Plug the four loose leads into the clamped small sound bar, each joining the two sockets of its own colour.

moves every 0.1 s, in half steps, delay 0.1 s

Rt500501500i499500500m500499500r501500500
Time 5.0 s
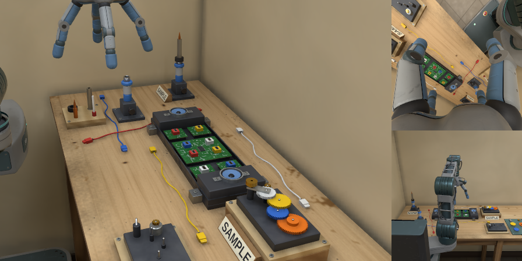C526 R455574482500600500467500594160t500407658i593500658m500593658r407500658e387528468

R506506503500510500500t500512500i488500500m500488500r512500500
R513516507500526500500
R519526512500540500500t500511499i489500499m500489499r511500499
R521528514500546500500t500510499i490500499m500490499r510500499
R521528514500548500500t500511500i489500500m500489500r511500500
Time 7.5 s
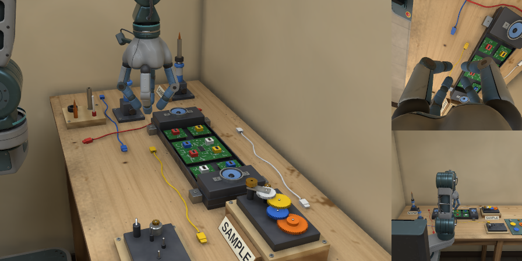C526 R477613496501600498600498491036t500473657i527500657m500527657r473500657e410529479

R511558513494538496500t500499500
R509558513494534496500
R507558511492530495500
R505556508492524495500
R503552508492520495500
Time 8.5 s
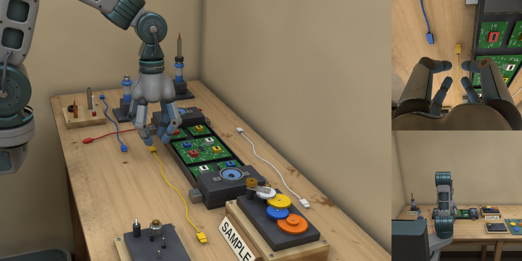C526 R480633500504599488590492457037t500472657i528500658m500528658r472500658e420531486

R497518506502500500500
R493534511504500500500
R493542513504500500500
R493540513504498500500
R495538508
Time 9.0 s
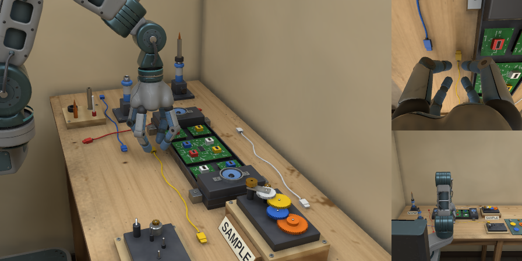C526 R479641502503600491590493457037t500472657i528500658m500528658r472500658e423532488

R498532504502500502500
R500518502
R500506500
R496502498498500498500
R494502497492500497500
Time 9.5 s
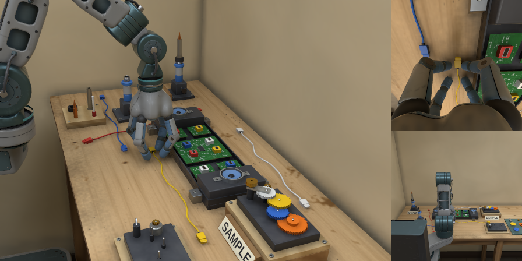C526 R478645503503600491590493457037t500472657i528500657m500528658r472500658e425533489

R492502497490500497500i501500500
R490504499490500497500t500499500i501500500
R492504497
Rt500498501
hold
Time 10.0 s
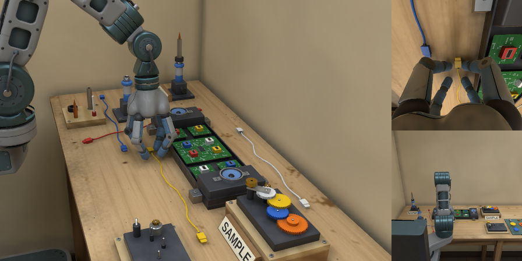C526 R477645503506599486590489457036t500473657i528500657m500528658r472500658e424533491

Rt500497501i501500501
hold
Rt500503501i497500501m500495500r505500500
Ri496500501
R498506498t500504500m500495500r505500500
Rt500505500i495500500m500495500r505500500
Rt500501499i498500499m500498499r502500499
Rt500503499i495500498m500495498r505500498
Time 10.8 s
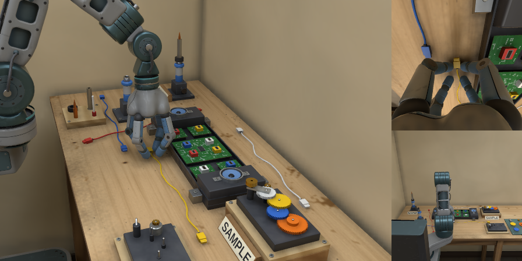C526 R477645503505599486590489458025t500478657i523500657m500522658r478500658e424533491

hold
Ri497500499
R498504498498500500500
hold
hold
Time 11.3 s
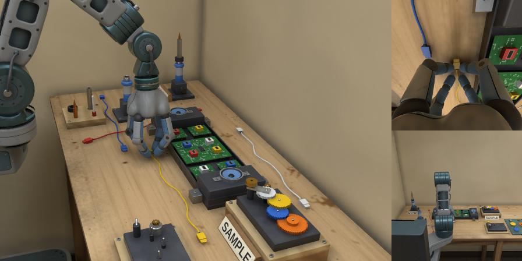C526 R477645503505599486590489458020t500479656i522500656m500518656r482500656e424533491

hold
R498500498
R498494496
R500484498
R500474500
R500476500
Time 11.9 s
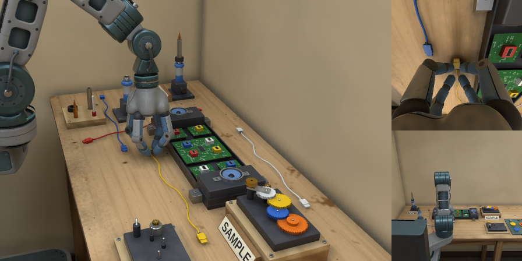C526 R477643502505599486590489458020t500479657i522500656m500518656r482500656e423532490

R500488500
hold
hold
hold
R501470514500516500500
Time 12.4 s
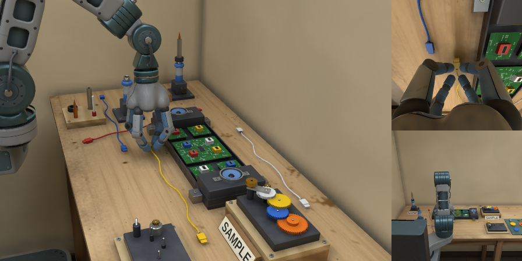C526 R477641502505599485590489458020t500479657i522500656m500518656r482500656e422532490

R501444532500536500500
R505442563500566500500e504500524
R505460585500588500500e527508542
R505482585500588502500e534510549
R504494569500570502500e530510543
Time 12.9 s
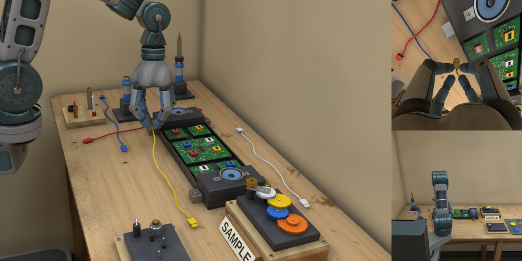C526 R477630516498599485558489419020t500479657i522500656m500518656r482500656e422531494

R503500538500540500500e518508524
hold
R498500500500502500500
hold
hold
R505504510
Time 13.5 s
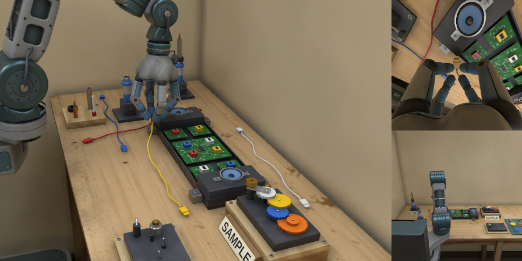C526 R478630523493599486536489407020t500479657i522500656m500518656r482500656e426533500

R508510521498500500500
R508518523
R507522515
R504522504504500498500
R500522500512500495500
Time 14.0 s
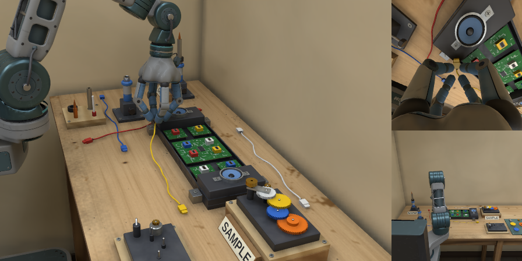C526 R479634527493599485536488408020t500479657i522500656m500518656r482500656e430534504

R498518496517500493500
R498514496517500493500
R498506498510500495500
hold
hold
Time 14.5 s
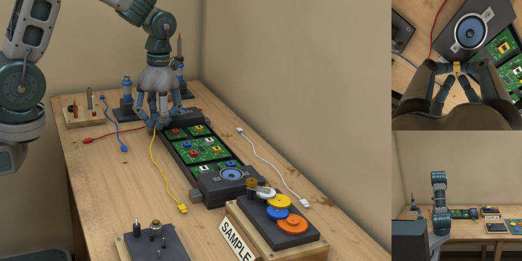C526 R479637526498600496536496407020t500479657i522500656m500518656r482500656e427533499

hold
R500500500502500500500
hold
R500502500
R500500500
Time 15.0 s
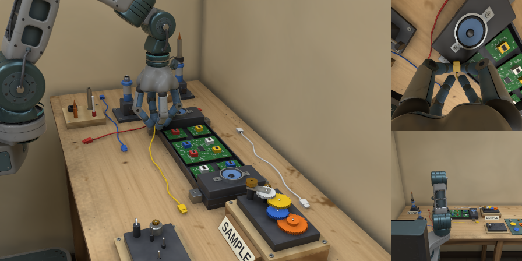C526 R479637526498600497536497407020t500479657i522500656m500518656r482500656e427533498

R500496500
R498492500500502500500
R490482505494516503500
R481474510487534507500
R472480518481550512500
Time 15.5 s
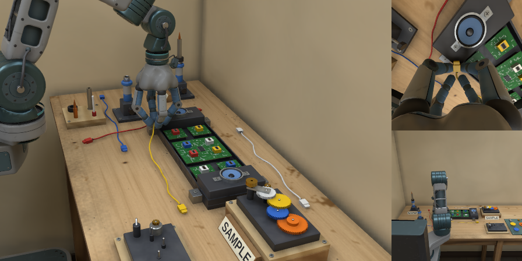C526 R477634527496600494529495404020t500479657i522500657m500518656r482500656e426533500

R468490521479560516500
R466498523478566522500
R466500521480566524500
R473512516486558521500
R479522512491544517500
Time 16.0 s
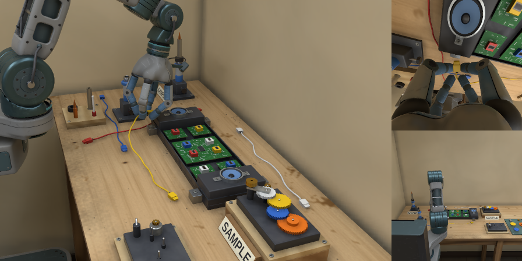C526 R469632532473595485477478405020t500479657i522500657m500518656r482500656e434535509

R487518507495526512500
hold
hold
R500500500
hold
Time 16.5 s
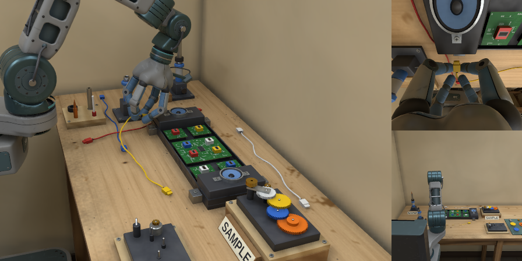C526 R466635533465593487464473411020t500479657i522500657m500518656r482500656e437536511

hold
hold
R510510503
R518516506
R519514508e520514504
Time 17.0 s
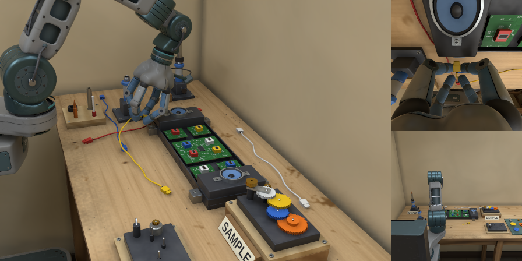C526 R468637534465593487464474410020t500479657i522500657m500518656r482500656e439538512

R516504505
R510500503503500494500
R508500503505500488500
R506500503505500486500
R504500502505500486500
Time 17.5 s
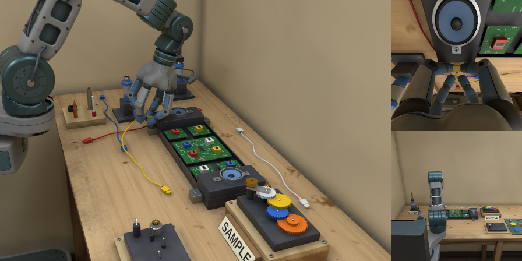C526 R470637535470595489463477410020t500479657i521500656m500518656r482500656e437537510

R504498502505500486500
R504496502505500486500
R504496502505500486500
R504498500505500486500
R502498500505500486500
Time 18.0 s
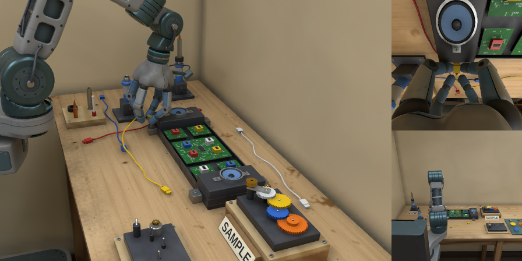C526 R470637535481598492461485409020t500479657i522500656m500518656r482500656e432534507

R502496500505500486500
R502496500505500486500
R502496500507500487500
R500498500505500486500
R500498502505500486500
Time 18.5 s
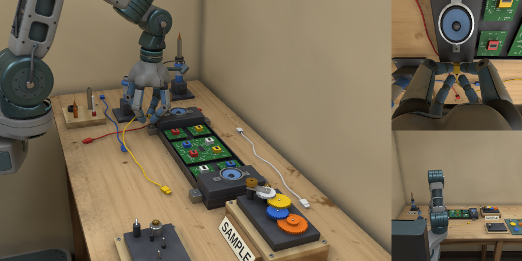C526 R471636535491600497460494409020t500479657i522500657m500518656r482500656e427532504

R500498502505500486500
R500498500505500486500
R500498498505500486500
R500500500505500488500
R502500500505500488500
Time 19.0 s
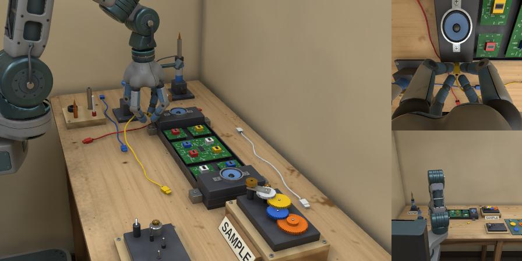C526 R471636535504600502460503409020t500479657i522500657m500518656r482500656e420530499

R502498502505500486500
R502498502505500486500
R502498500505500488500
R496500498502500496500
R492498497497500506500
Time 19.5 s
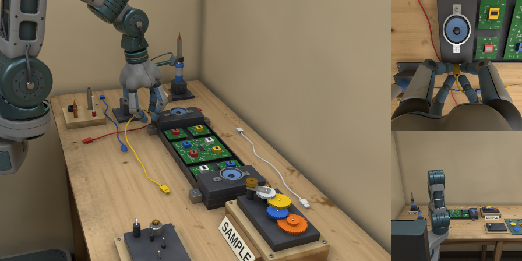C526 R471636535514599506460511409020t500479657i522500657m500518656r482500656e416529497

R494486497492500517500
R496474500490500525500
R500480500492500519500
R500492500
hold
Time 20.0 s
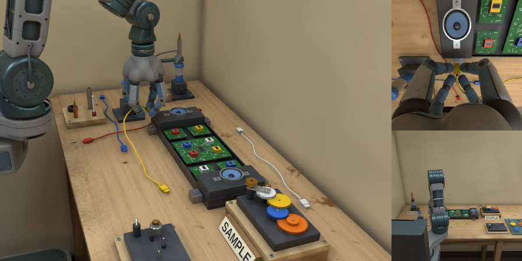C526 R470632535500600500460500409020t500479657i522500657m500518656r482500656e420529499

hold
hold
R498504500495500512500
R498508498490500525500
R500510500487500531500
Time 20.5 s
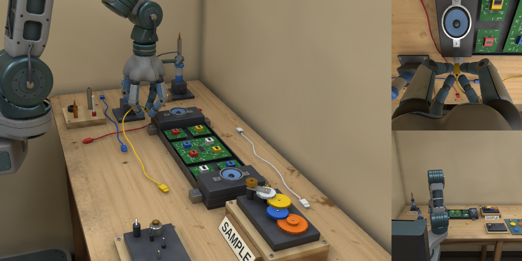C526 R470633534492600497460494409020t500479657i522500657m500518656r482500656e424531502

R498510500487500533500
R496510500487500533500
R498512500487500533500
R498512498487500531500
R498512498489500529500
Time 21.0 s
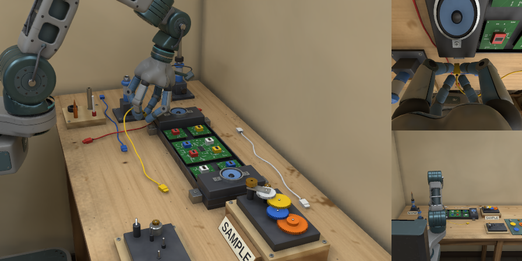C526 R468635534463592486465472411020t500479657i522500657m500518656r482500656e439538512

R498508500492500517500
hold
R498498500500500500500
hold
hold
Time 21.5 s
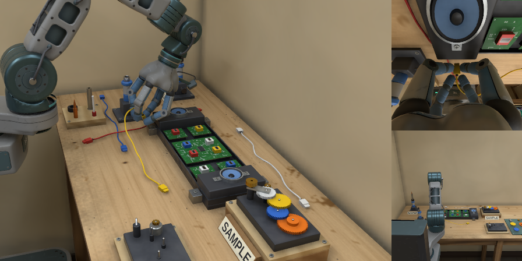C526 R468636534456588483467467412020t500479657i522500657m500518656r482500656e444540514

R497490494503480494500e481496486
R493484483507456489500
R492486475511438485500
R492496473513428483500
R492500473515422483500
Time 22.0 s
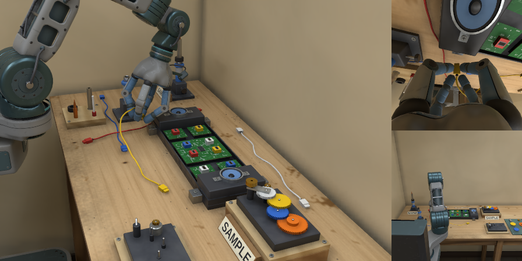C526 R467634529473593475502475403020t500479657i522500657m500518656r482500656e433537509

R493500469519420486500
R497500470521420488500
R498504472523420492500
R498516472522420496500
R500530474522424498500
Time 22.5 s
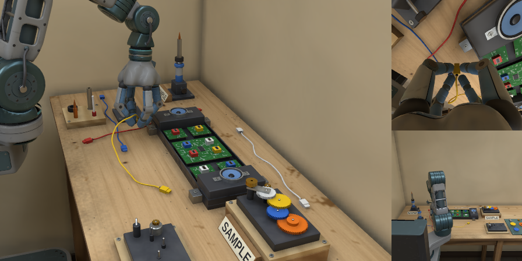C526 R467635523497598483559488420021t500479657i522500657m500518656r482500656e422532499

R500540478520432502500
R500544482518444504500
R501536490510468503500
R500522496
R500512498
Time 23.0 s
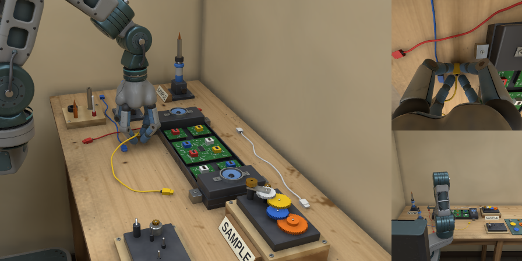C526 R467645519501600496589497455021t500479657i522500657m500518656r482500656e421532492

R502504496
R502500496502500500500
hold
R500500500500500500500
hold
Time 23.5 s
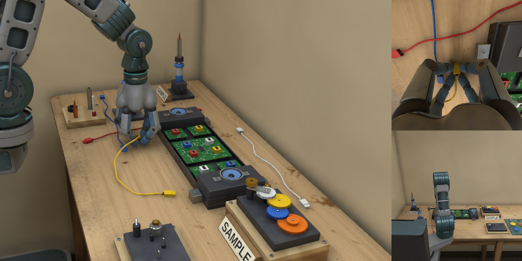C526 R467646518501600497589498455021t500479657i522500657m500518656r482500656e421532491

hold
Rt500501500
Rt500501500i499500500
Rt500498500i502500500m500502500r498500500
Rt500496500i504500500m500504500r496500500
